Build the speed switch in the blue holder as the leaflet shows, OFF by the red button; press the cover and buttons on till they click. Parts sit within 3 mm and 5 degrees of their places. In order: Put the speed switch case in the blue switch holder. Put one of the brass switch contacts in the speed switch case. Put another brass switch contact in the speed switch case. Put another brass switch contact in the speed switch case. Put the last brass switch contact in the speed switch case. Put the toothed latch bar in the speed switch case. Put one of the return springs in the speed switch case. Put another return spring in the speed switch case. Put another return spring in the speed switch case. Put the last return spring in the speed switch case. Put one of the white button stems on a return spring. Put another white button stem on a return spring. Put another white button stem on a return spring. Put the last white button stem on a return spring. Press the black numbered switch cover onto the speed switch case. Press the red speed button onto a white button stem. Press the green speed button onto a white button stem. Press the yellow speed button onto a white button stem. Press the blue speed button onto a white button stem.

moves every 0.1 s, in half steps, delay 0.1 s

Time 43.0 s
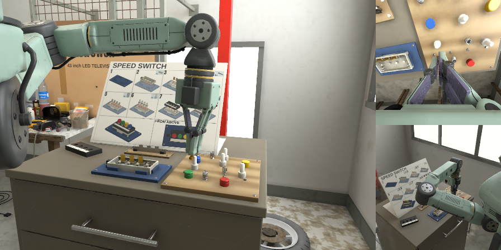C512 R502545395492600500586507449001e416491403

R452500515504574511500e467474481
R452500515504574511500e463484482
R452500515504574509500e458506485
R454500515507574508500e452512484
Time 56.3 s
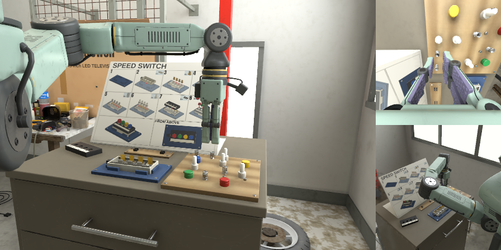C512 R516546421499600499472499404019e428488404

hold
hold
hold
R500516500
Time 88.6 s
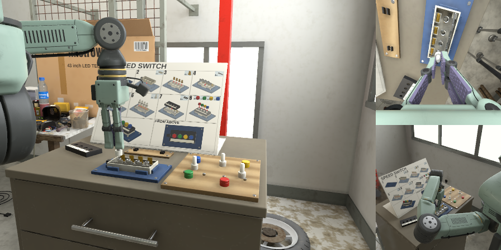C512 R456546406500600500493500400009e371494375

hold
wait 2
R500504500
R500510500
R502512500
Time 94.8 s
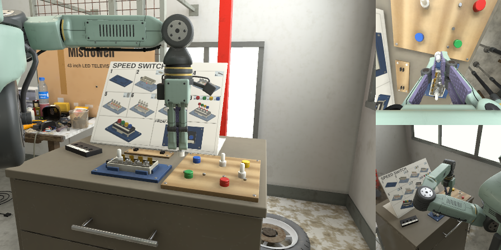C512 R492543403501600500494500400009e401486396

R386500507
R405504505
R430508504
R458512504
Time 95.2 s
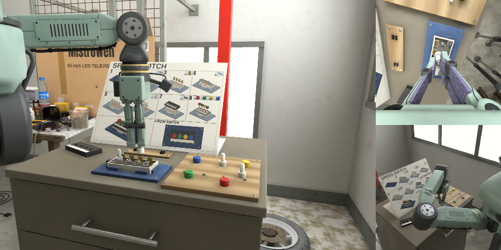C512 R468543404501600500494500400009e380490382

R482516500
hold
R500504500
hold
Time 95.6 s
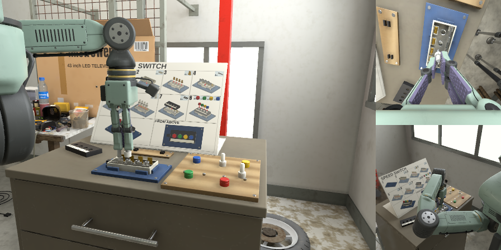C512 R462545404501600500493500400009e375493379

hold
hold
R500504500
R500510500
R500512500500502500500
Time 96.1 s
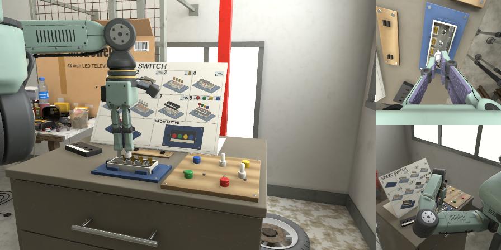C512 R462546405500600499494499400009e375493379

R502510500
R502510500
R500512500
R500510500
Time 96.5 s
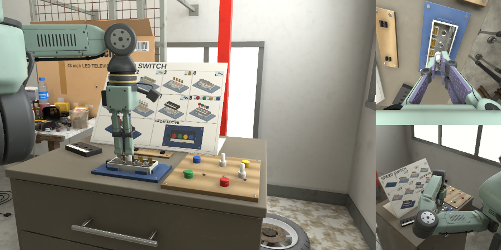C512 R462549405500600500493500400009e375494379

R500504500
hold
hold
R500500500500500500510
hold
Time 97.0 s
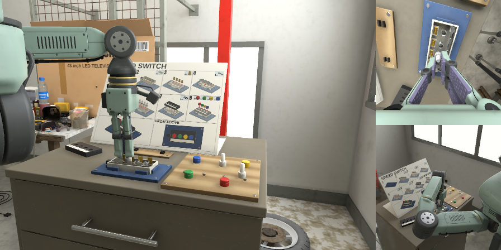C512 R462550405500600499493500400009e375494380

hold
hold
hold
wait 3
R500490500
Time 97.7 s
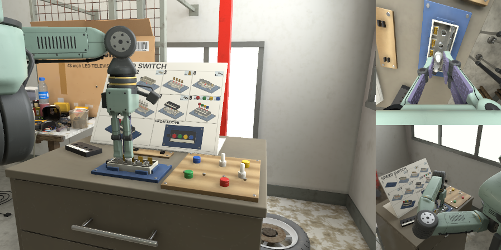C512 R462550405500600499493499400019e375494380

R500480500
R504464499
R515452497
R536456493
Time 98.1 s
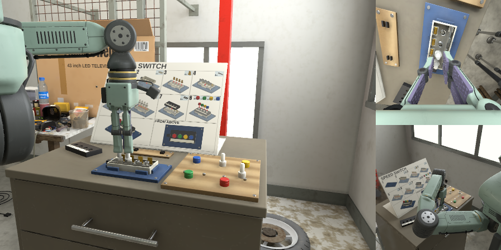C512 R463545405500600500493500400019e376492379

R560470488
R585484483
R604494479
R611498478
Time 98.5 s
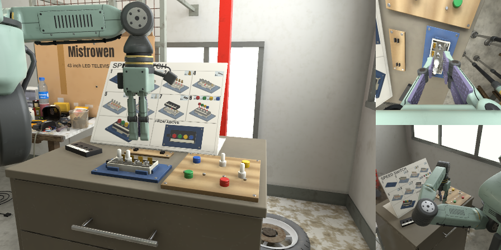C512 R475538402500600499493499400019e386486386

R615500477e607488555
R613500477e611514556
R615500477e615518548
R611502478
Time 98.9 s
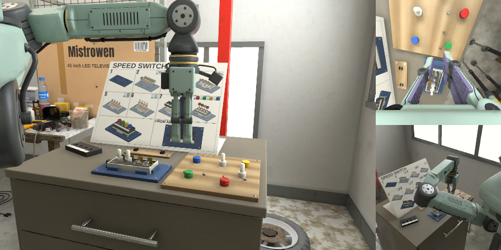C512 R500538397499600499493499400019e410484399

R607502477502500498500
R594504481
R570510486
R542524492
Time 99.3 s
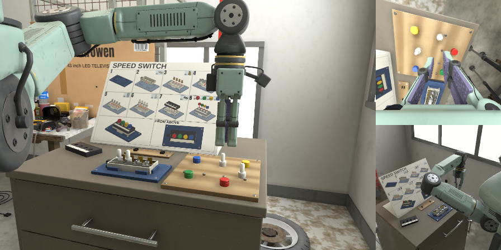C512 R523538392499600500493500400019e434483403

R521534496
R506530501
R502522500
hold
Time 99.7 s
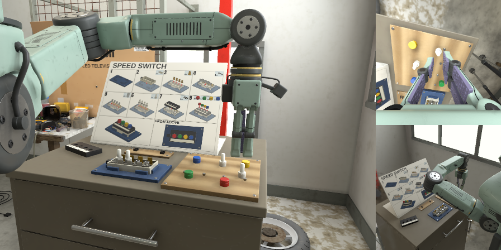C512 R529544390500600500493500400019e440485404

hold
hold
R498516500
R500532500
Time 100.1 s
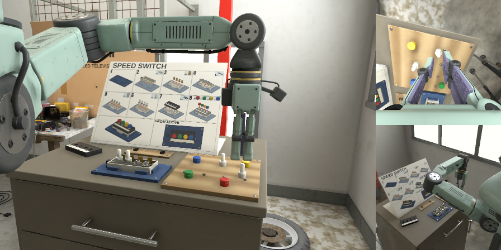C512 R529545390500600500493500400019e440486404

R500532500
R500522498
R500512500
R500506500
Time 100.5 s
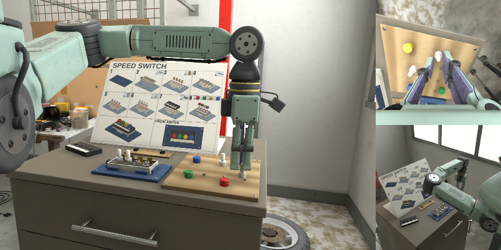C512 R529551390500600500493500400019e440488405

hold
hold
R500500500500500500489
hold
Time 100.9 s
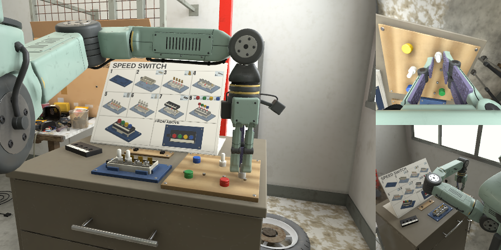C512 R529552390500600500493500400019e440489405

hold
hold
hold
hold
R498490500
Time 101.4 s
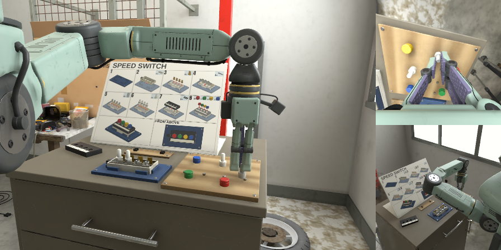C512 R529552390500600500493500400009e440489405

R494480501
R476466505
R455458509
R428468514
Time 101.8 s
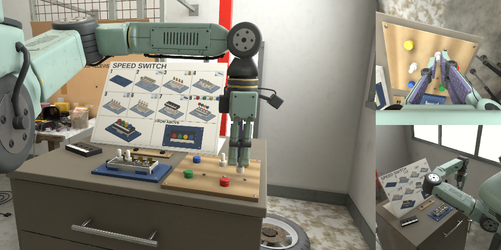C512 R528549390500600500493500400009e437487405

R406482519
R391492522
R383498523
R381500522
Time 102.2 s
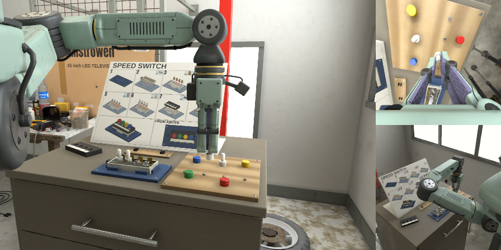C512 R508543395501600500493500400009e417485401

R387500523
R389500524
R394502521
R415504517
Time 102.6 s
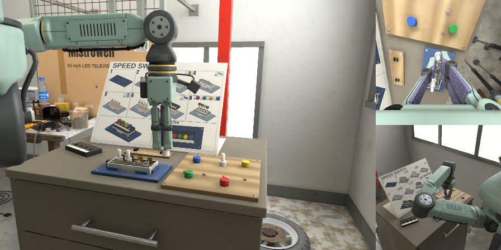C512 R483543400501600500493500400009e392489392

R440508512
R466514507
R485516503
hold
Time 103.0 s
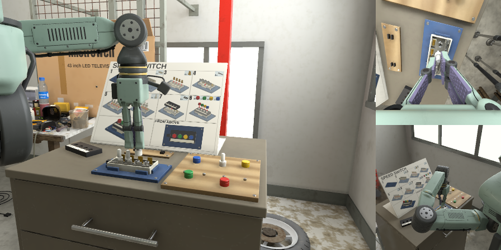C512 R468544403501600500493500400009e380493384

R500502502
hold
hold
R500502500
R500506500
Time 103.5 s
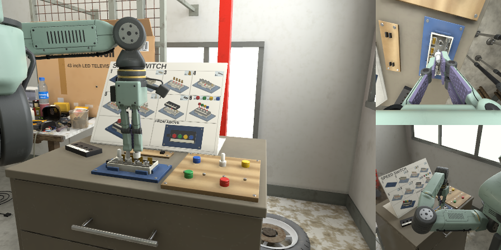C512 R468546403500600500493500400009e380494384

R502510500498498502500
R502510500
R500510500
R500512500
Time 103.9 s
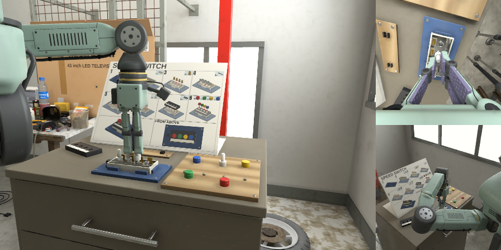C512 R468547403499600499494499400009e380494384

R500512500
R500510500e497516504
Re498510502
hold
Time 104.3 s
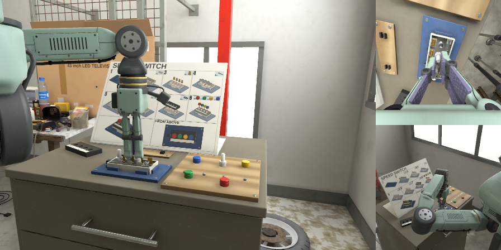C512 R468550403500600499494499400009e380496385

hold
R500500500500500500510
hold
hold
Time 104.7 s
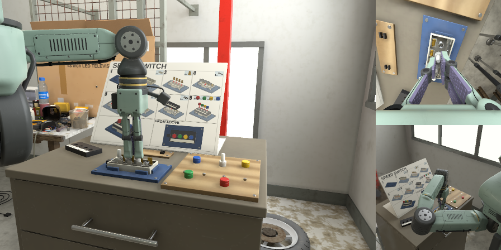C512 R468550403500600499494499400010e380496385

hold
hold
hold
R500490500
R500480500
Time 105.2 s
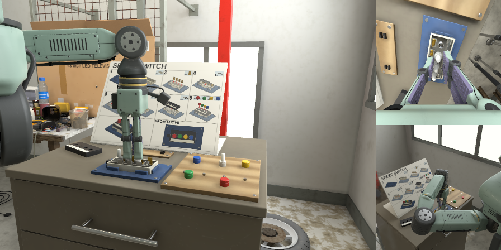C512 R468550403500600499494499400019e380496385

R506464501
R516452501
R536454503
R560468506
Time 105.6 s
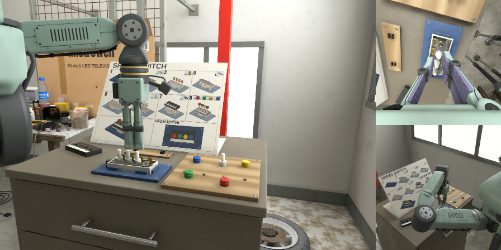C512 R470542403500600499494499400019e382493385

R586484508
R606494510
R612500511502500498500
R616502512
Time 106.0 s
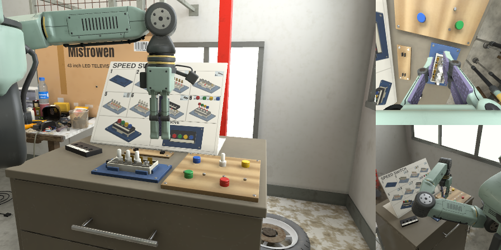C512 R487538405499600499493499400019e398487395

R614506511
R606510510
R584522507
R562534507
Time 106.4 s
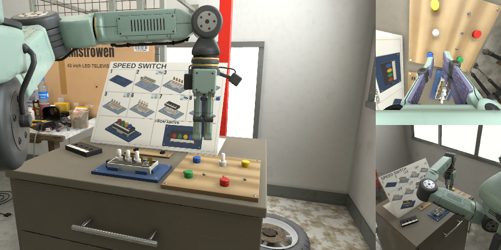C512 R512539407499600499493499400019e422485402

R534532505
R514522503
hold
R500504500
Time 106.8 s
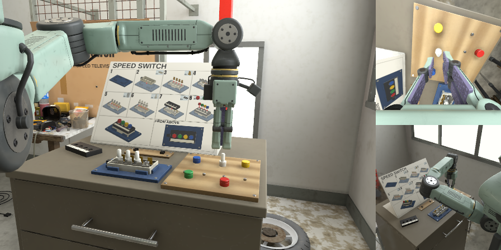C512 R521545408500600500493500400019e431488405

hold
hold
R498516500
R498530500
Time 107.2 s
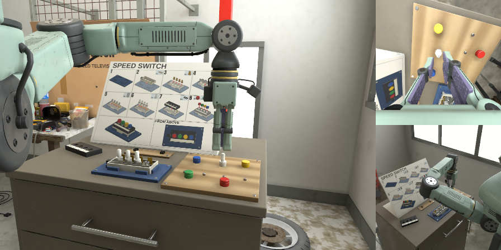C512 R521545408500600500493500400019e430488405

R498530500
R498524500
R500514500
hold
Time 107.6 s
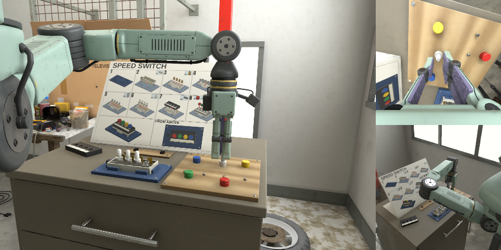C512 R520551408500600500493500400019e430491405

hold
R500500500500500500489
hold
hold
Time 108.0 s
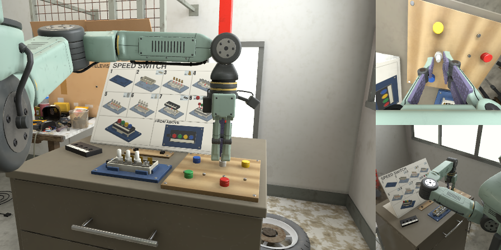C512 R520552408500600500493500400017e430491406

hold
hold
hold
R498492500
R494480499
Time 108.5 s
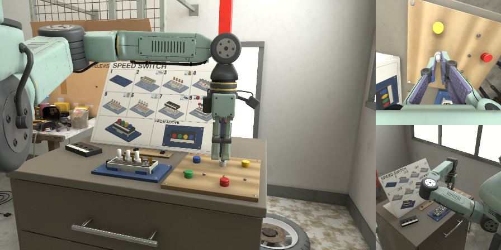C512 R520552408500600500493500400009e430491406

R478464497
R458454493
R433458490
R411470488
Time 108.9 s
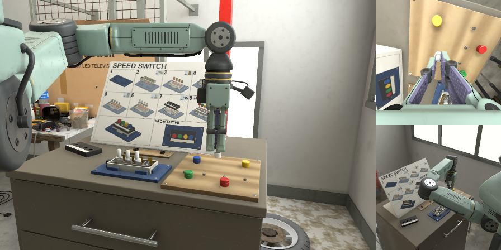C512 R516545407500600500493500400009e425488404

R395484486
R387494485
R389500483
R399504485
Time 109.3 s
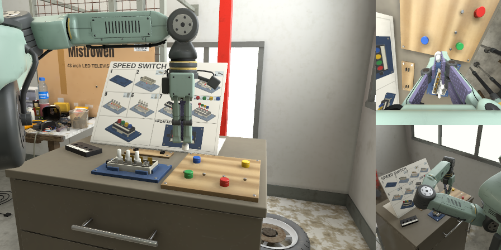C512 R494541404501600501494501400009e403486397

R417514487
R442522492
R466522495
R486518499
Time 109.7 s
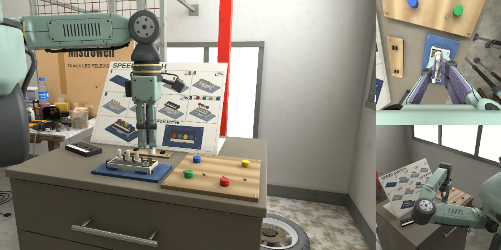C512 R476543401501600500494500400009e386490388

R496510499
hold
hold
hold
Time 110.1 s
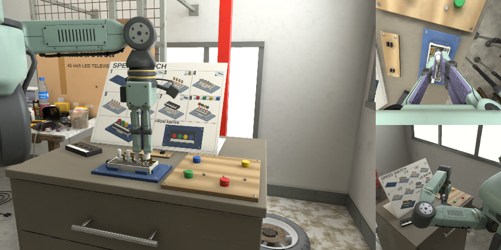C512 R474546401500600500493500400009e385491387

R502502500
R502508500
R500512500500502500500
R500512498
R500510500
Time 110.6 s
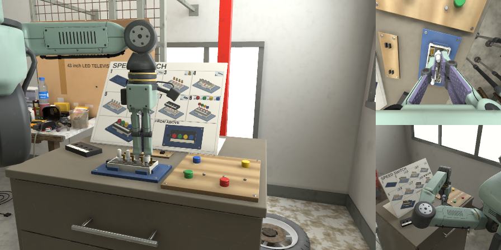C512 R474547401500600500493500400009e385492387

R500510500
R500510500
R500508500
hold
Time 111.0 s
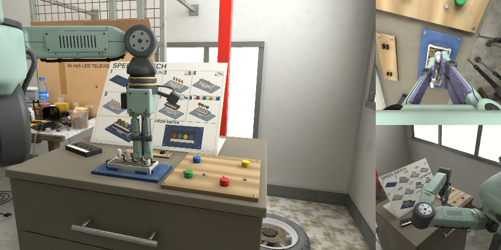C512 R474549401500600500493500400009e385493388

hold
R500500500500500500510
hold
hold
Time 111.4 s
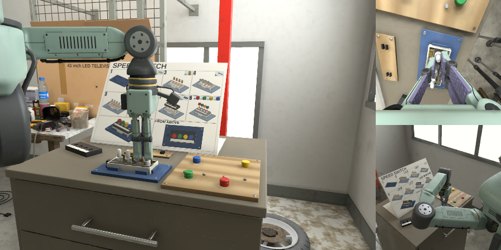C512 R474550401500600500493500400012e385493388

hold
hold
hold
R500490500
R500482500
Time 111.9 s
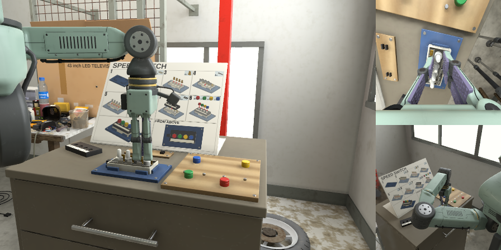C512 R474550401500600500493500400019e385493388

R500476500
R498474502500500500540
R493482505500502500540
R485494511498504500540
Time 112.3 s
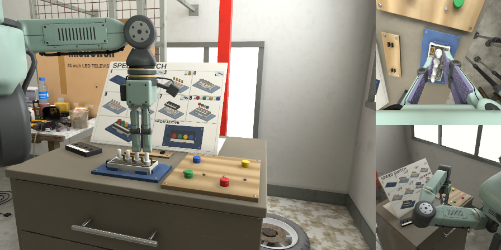C512 R474544401500600500492500400023e385491387

R468500524498510500539
R449500538500516500500
R430500553502522500500
R418500563502528500500
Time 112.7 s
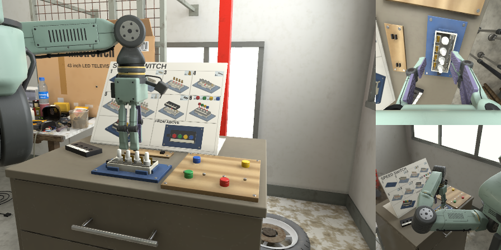C512 R465544408500600499483500401057e380494384

R412500568500530500500e460500457
R410500567500530502500e467492461
R409498567502528502500
R410500567502528500500
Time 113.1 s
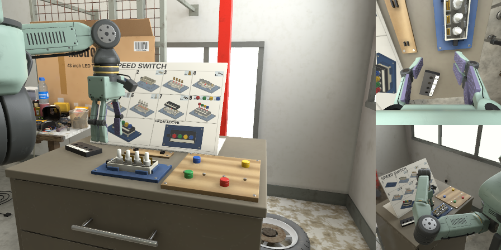C512 R446544423500600499461499408066e371496375

R413506566502528500500e484500478
R420512559502526502500e492482482
R437520548502520502500
R456530536502516500500
